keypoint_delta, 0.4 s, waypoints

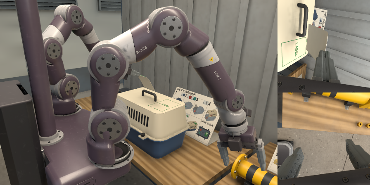R 327 430 550, 33 94 -3, 77 -29 -57, 94. L -13 296 1144, 71 40 58, 31 -92 25, 0. Base. Camera 780, 0 33 94, 100 0 0

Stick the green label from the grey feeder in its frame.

R500500500 L517492506497508497500499499 B500500500
